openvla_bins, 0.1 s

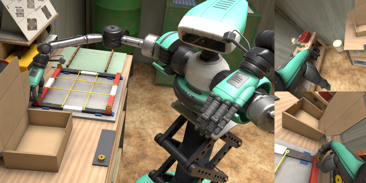R -449 27 1305, -9 82 56, -32 51 -80, 17, tips 14 31 124, 24 63 126, 6 64 125, -10 40 65, -22 39 59. L 195 69 716, -9 83 55, 80 -27 54, 96, tips 15 12 123, 21 -106 124, 4 -106 125, -13 -107 122, -28 -104 102. Base. Camera 1701, 9 -83 -55

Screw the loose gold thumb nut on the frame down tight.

128 128 128 125 153 145 1 129 129 127 128 127 128 128 127 128 128 128 128 128 128 128 128 128 128 128 128 128 255 128 128 128 128 128 128 128 128 128 128 128 128 128 128 128 128 128 128
